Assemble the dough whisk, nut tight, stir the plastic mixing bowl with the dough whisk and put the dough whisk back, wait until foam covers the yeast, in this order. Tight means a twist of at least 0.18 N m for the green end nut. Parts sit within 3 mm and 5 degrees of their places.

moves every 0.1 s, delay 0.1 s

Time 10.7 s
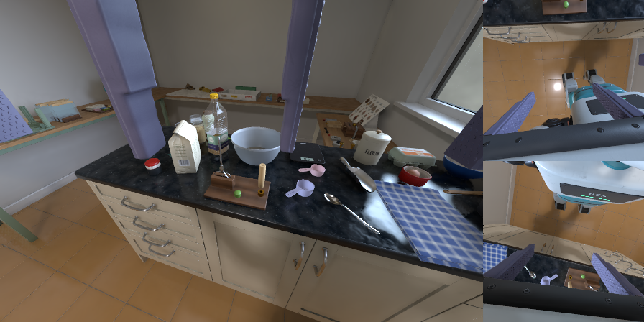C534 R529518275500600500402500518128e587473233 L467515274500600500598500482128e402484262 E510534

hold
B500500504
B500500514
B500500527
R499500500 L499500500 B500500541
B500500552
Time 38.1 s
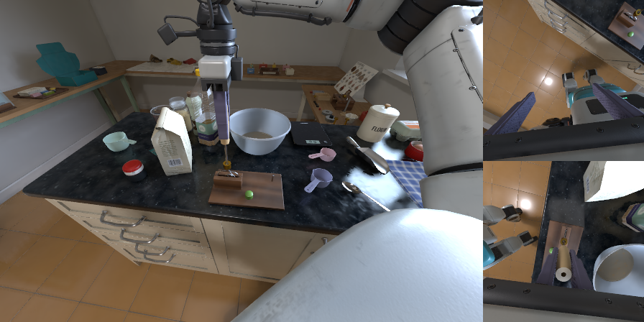C542 R490558334500600500504500600024e563498318 L441511238500600500584500554128e401480186 E468542

R500536501e502510505
R500528500e501507504
R500518500500500500528
R501508500
R500502500
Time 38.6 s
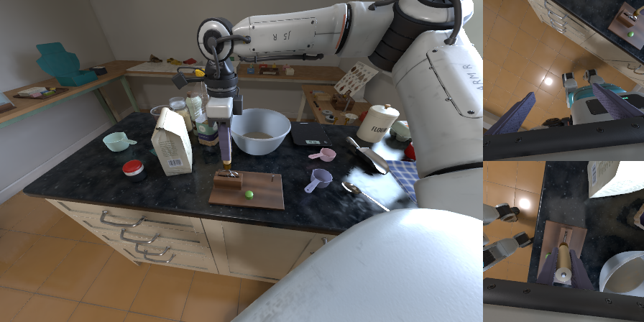C542 R490575334500600500504500600024e564504321 L441511238500600500584500554128e401480186 E468542

hold
hold
hold
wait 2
R514496499
R528493496
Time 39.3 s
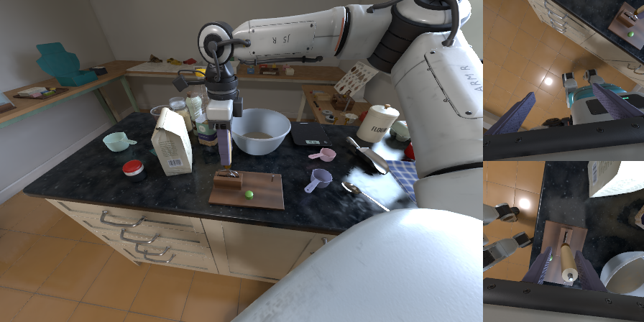C542 R490576334500600500505500600052e564504321 L441511238500600500584500554128e401480186 E468542

R533502487500502500500
R530517479500505500500
R522528477500506500500
R516533479500505499500e515508498
R509532485
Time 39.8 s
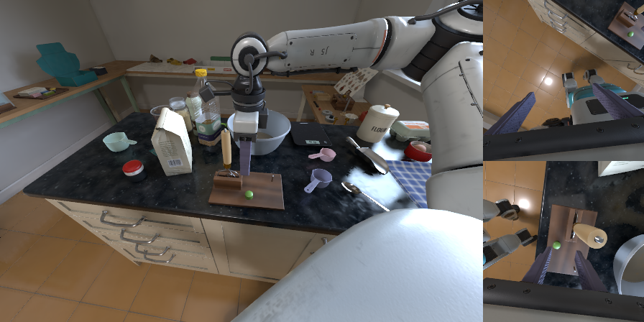C542 R506583325499600501511499599052e581509319 L441511238500600500584500554128e401480186 E468542

R504525493499501500500
R501514498
R500504500
hold
hold
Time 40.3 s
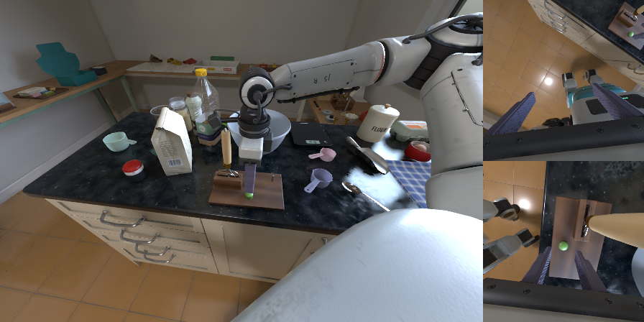C542 R508591323500600500513500599052e582511320 L441511238500600500584500554128e401480186 E468542

R500510500
R499521500500500500494
R499528500
R500528500
R500524500
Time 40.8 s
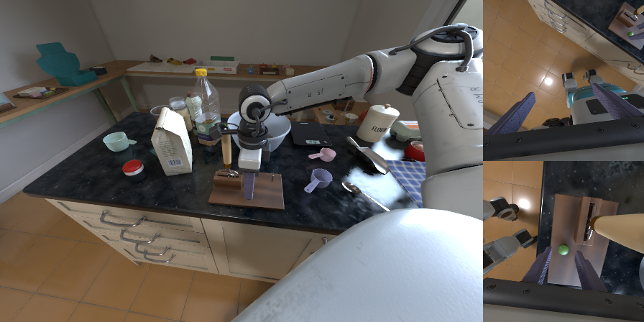C542 R507601323500600500513500599046e580514321 L441511238500600500584500554128e401480186 E468542

R500518500
R500509500
hold
R500500500
R500500500501500500460
R500500500500500500460
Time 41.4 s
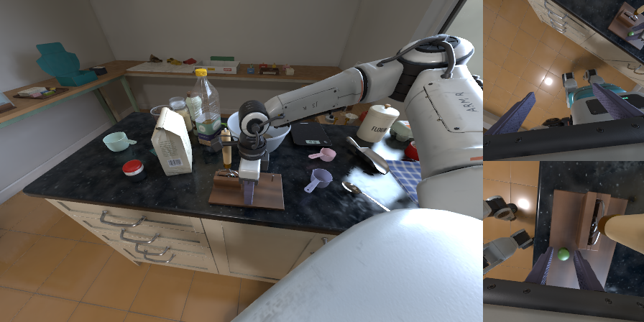C542 R507607323500600500513500599046e579517323 L441511238500600500584500554128e401480186 E468542

R500500500500500500460
R500500501
hold
R500500500500500500474
hold
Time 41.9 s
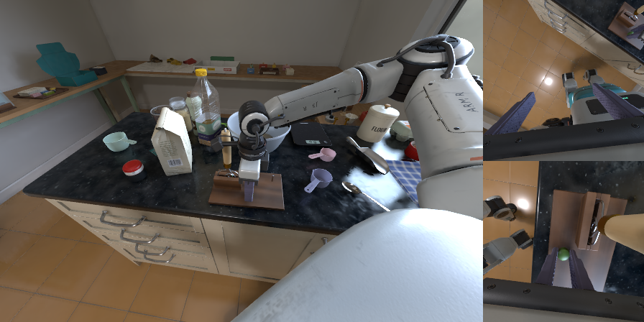C542 R507607323500600500513500599025e579517323 L441511238500600500584500554128e401480186 E468542

hold
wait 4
R500483500e502490496
R500465500500498500500
R498454501500485500500
R496451503500471499500
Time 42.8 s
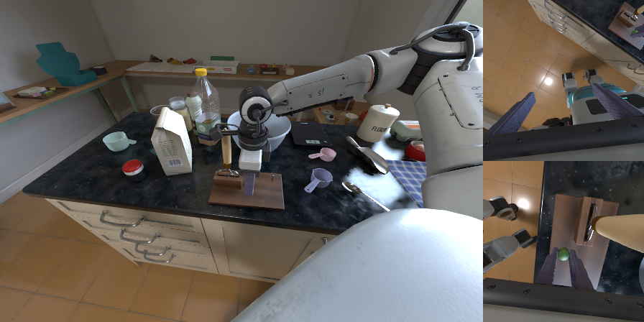C542 R507597323499600501509500600025e580513321 L441511238500600500584500554128e401480186 E468542

R495449504500461499500
R494449504500456499500e496485496
R494449504500454499500e493484496
R494449504500453499500e491486497
R493452504500452500500e489489498
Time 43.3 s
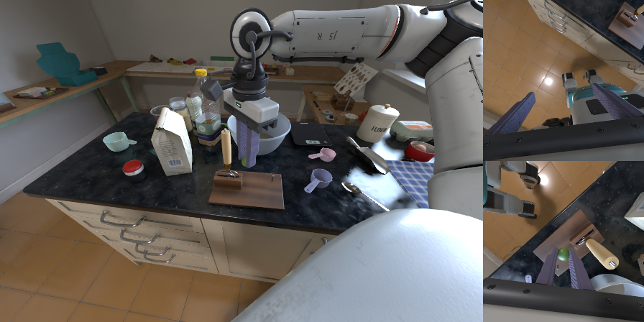C542 R504569325500600501437500578025e580506318 L441511238500600500584500554128e401480186 E468542

R492456506500452500500e486490499
R490461507500452499500e483491501
R488467508500452499500e480492502
R486474509500452500500e479494502
R485480511500452500500e479496502
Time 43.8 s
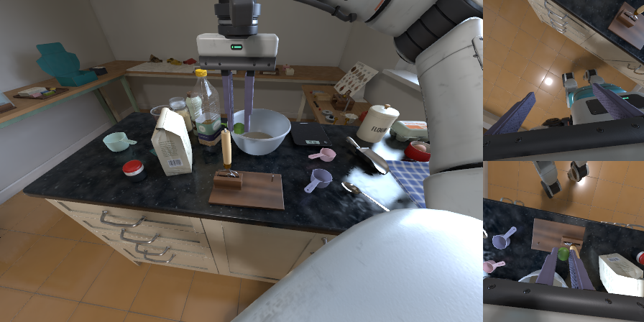C542 R499547328500600500400500499025e572501318 L441511238500600500584500554128e401480186 E468542

R484486512501452500500e480492499
R483491512501453500500e479494500
R484496511501461500500e481500502
R487500509500471500500e486504503
R494501506500484500500e493503502
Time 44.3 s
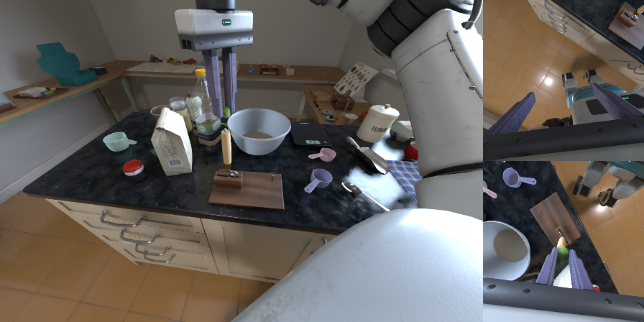C542 R490542334500600500432500427025e560498319 L441511238500600500584500554128e401480186 E468542

R498500502e499500500
R500500500501499500500
hold
R500501500
R502506502
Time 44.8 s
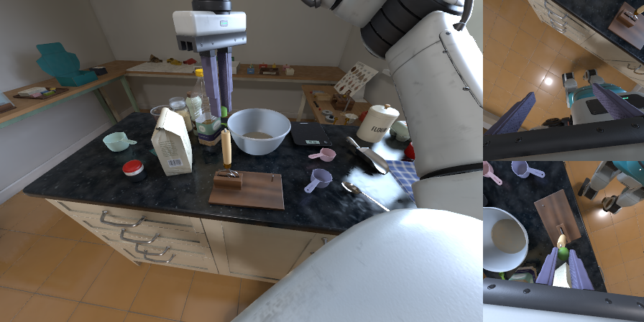C542 R489542335500600501439501421025e558499319 L441511238500600500584500554128e401480186 E468542

R503511503
R503515503
R502515503
R501513502
R500510500500501500500
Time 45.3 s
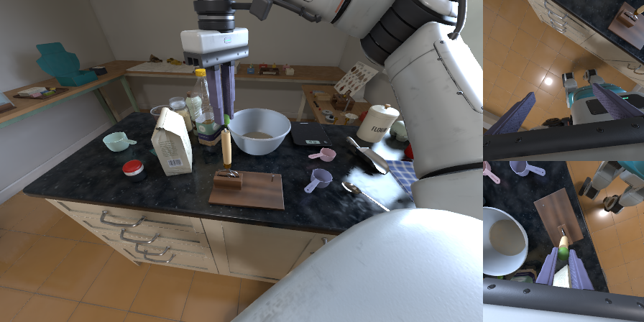C542 R490548336500600500439501421025e560502320 L441511238500600500584500554128e401480186 E468542

R500508500500504500500
R501506500500508500500
R501505500500513500500
R500505500500516501500
R499505500500518501500
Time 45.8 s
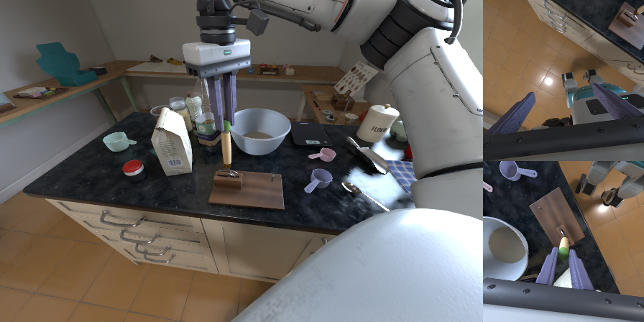C542 R490552336500600501426500433025e562503321 L441511238500600500584500554128e401480186 E468542

R500507500499517500500
R500508501499510499500
hold
hold
hold
R501496501500503499500e499494497
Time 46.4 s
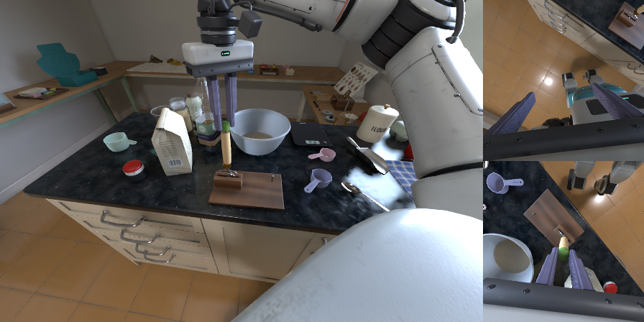C542 R490552337499600501416500446025e562503321 L441511238500600500584500554128e401480186 E468542

R501486501500507499500
R500483500500511500500
R500488500500515501500
R500493501500518500500
R501495502500519500500
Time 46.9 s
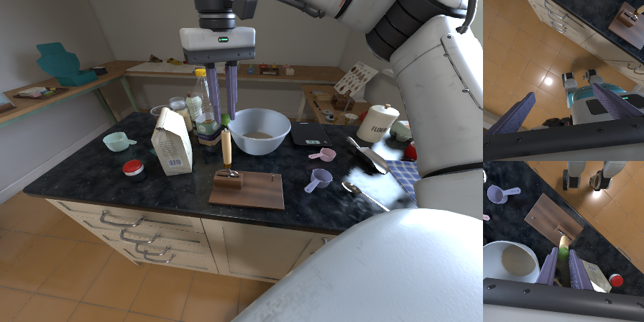C542 R491547337500600501408500460025e561500320 L441511238500600500584500554128e401480186 E468542

R500496501500518500500
R501496501500518500500
R501497501500518500500
R501497501500518500500e500494496
R500496501500518500500
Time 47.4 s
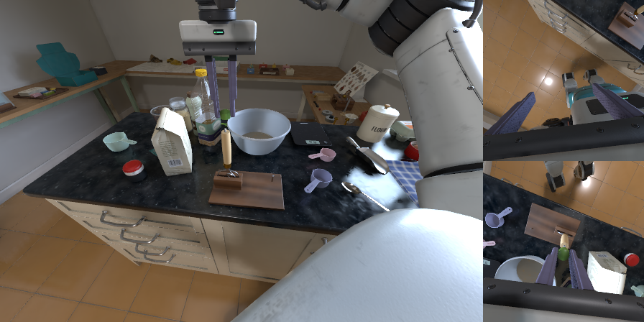C542 R491545337500600500400500494025e561498318 L441511238500600500584500554128e401480186 E468542

R500495501500519500500
R500496501500518500500
R501497501500517500500
R501497501500515500500
R500498501500511500500
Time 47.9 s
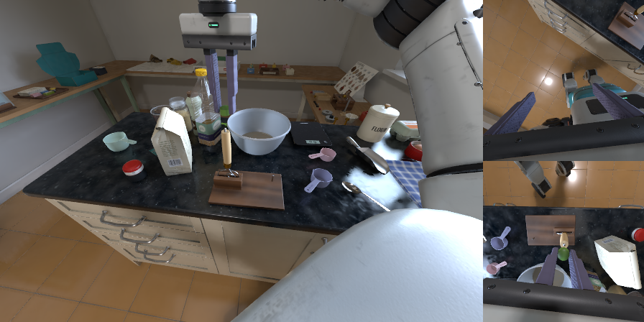C542 R491542338500600500404500528025e560495317 L441511238500600500584500554128e401480186 E468542

R500499501500506500500
hold
hold
hold
hold
R499506498
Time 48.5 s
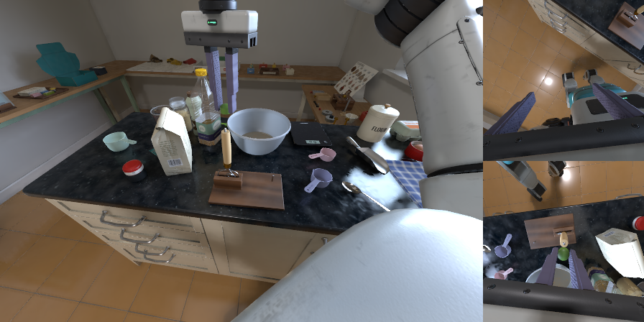C542 R491542338500600500408500539025e560495317 L441511238500600500584500554128e401480186 E468542

R498512496
R498515496
R499515497e504502501
R500513498
R500509499
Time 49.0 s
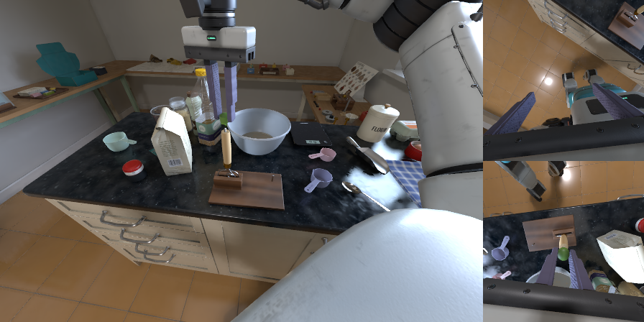C542 R491548337501600500408500538025e561496317 L441511238500600500584500554128e401480186 E468542

R500507500500504501500
R500506501500508501500
R500506500500513500500
R500506500500516500500
R499505500500518500500
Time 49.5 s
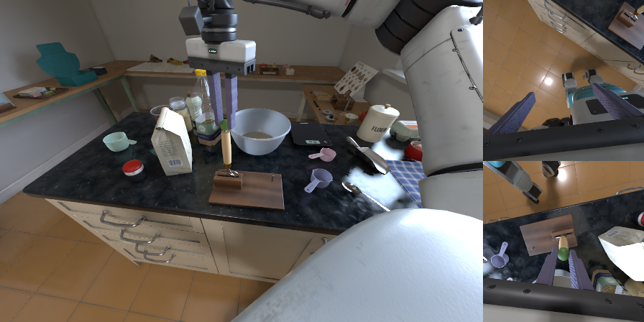C542 R491552337500600500413500549025e562497318 L441511238500600500584500554128e401480186 E468542

R500507500499517500500
R500508500499510500500
hold
hold
R501496501500503499500
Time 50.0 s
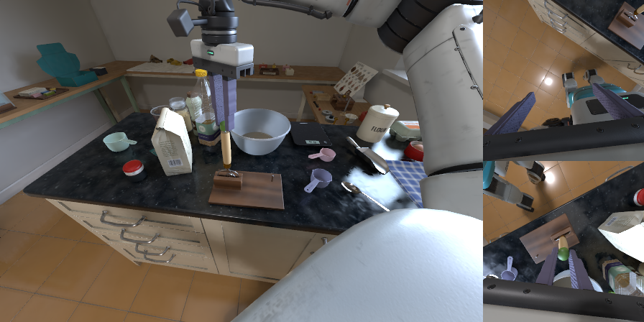C542 R490552337499600501426499567025e563497318 L441511238500600500584500554128e401480186 E468542

R501486501499507499500
R500483500500512500500e496489494
R501488499500516500500
R502493499500517500500
R501496500500518500500
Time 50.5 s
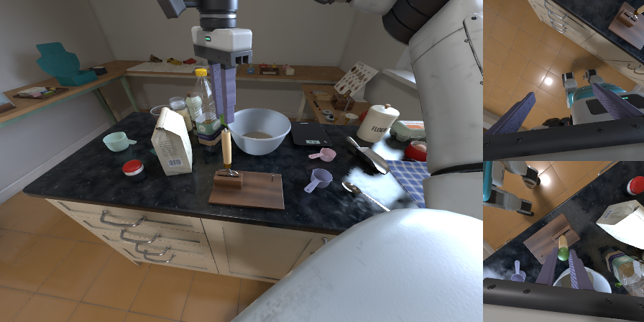C542 R491546337500600500441500581025e562493316 L441511238500600500584500554128e401480186 E468542

R501496500500518500500
R501496500500518500500
R501496500500518500500
R501496500500519500500
R501496500500519500500e500493495
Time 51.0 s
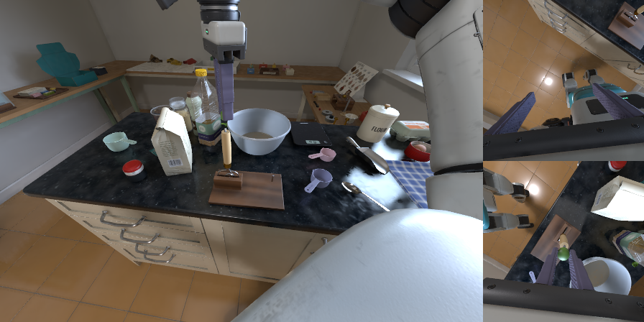C542 R492545336500600500468500595025e562492314 L441511238500600500584500554128e401480186 E468542

R501496500500518500500e500493494
R501496499500518500500
R501496499500517500500
R501497500500514500500
R501498500500511500500
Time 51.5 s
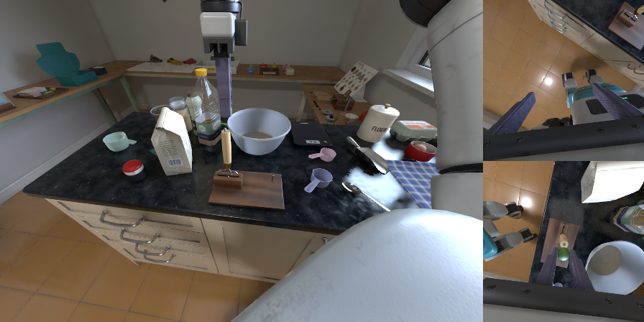C542 R492542336500600500503500600025e562489312 L441511238500600500584500554128e401480186 E468542

R501499500500506500500
hold
hold
R498506501
R496512501
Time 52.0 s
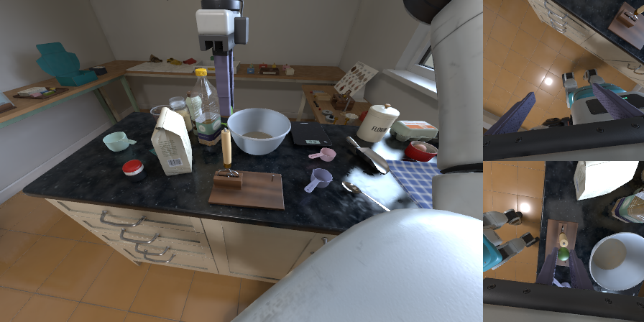C542 R492542336500600500513500599025e562488311 L441511238500600500584500554128e401480186 E468542

R496515501
R497516501
R498513501
R499510500500501500500
R500507499500504500500
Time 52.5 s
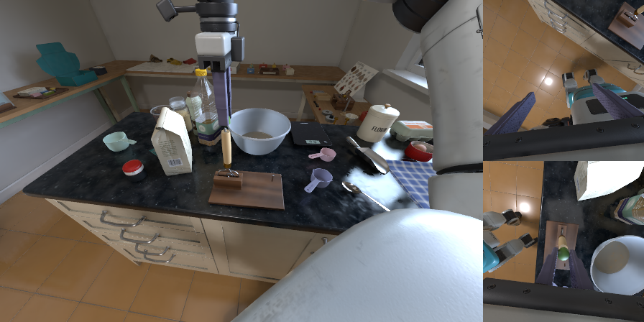C542 R491549337500600500513500599025e562490313 L441511238500600500584500554128e401480186 E468542

R500506500500508500500
R500505500500513500500
R500506500500517500500e500496497
R500506500500518500500e500495497
R500505500500516500500e500497498
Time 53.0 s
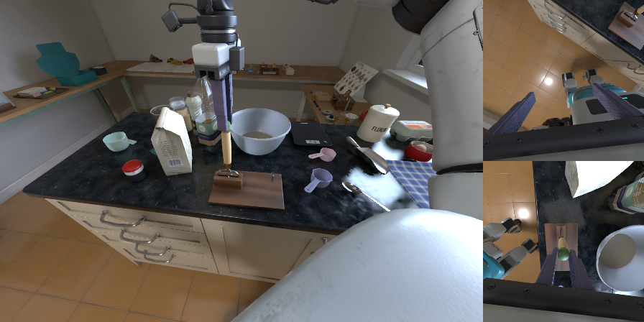C542 R491552337500600500531500595025e562490313 L441511238500600500584500554128e401480186 E468542

R500503500500510500500
hold
hold
R500502500500514500500
R500502500500530500500
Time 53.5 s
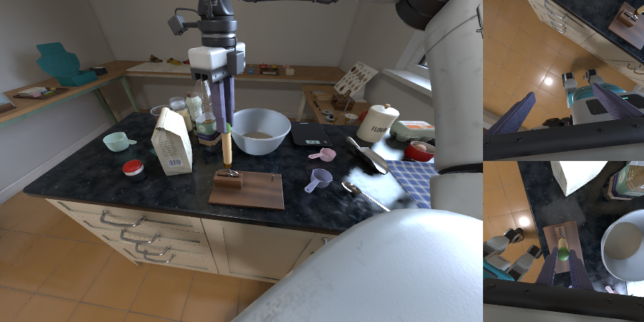C542 R491553337500600500546500589025e562490313 L441511238500600500584500554128e401480186 E468542

R500502499500543500500e500496497
R500502499500551500500
R500502499500556500500e501500500
R500502498500557500500e501503502
R500501499500557501500e502502501
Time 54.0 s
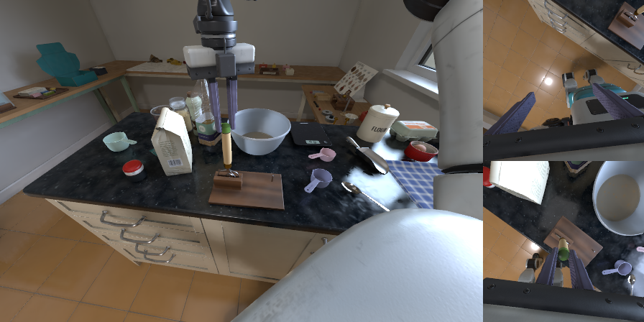C542 R491554336500600500596500528025e561488311 L441511238500600500584500554128e401480186 E468542

R499501499500557501500
R499501498500557501500e500499500
R499501498500557500500e501503502
R500501499500557501500
R500501499500555501500
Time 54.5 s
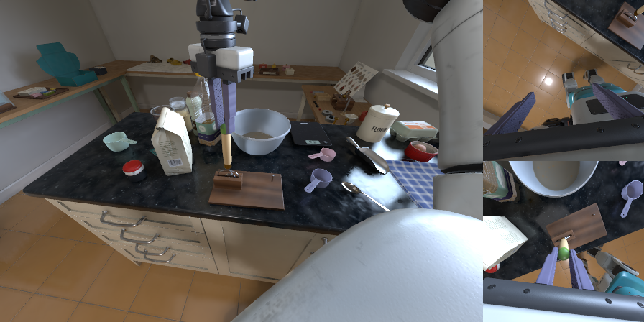C542 R491553335500600500571500430025e562488311 L441511238500600500584500554128e401480186 E468542

R500501499500547500500
R499501500500537500519
R499501500500523500500
R500501500500508500500
R501501500500489500500
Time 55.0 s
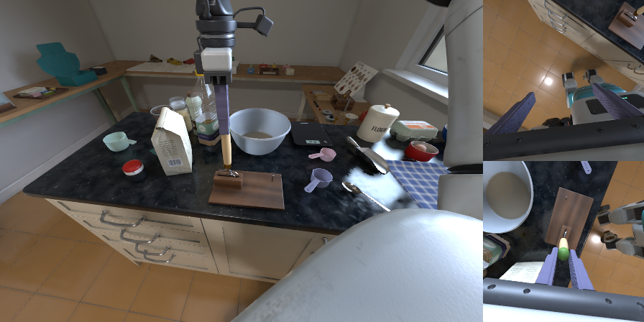C542 R490553335500600500501500400025e561484308 L441511238500600500584500554128e401480186 E468542

R501501501500472500500
R500500501500457500500
R499499500500447500500
R500500499500443500500
R500500500500442500500
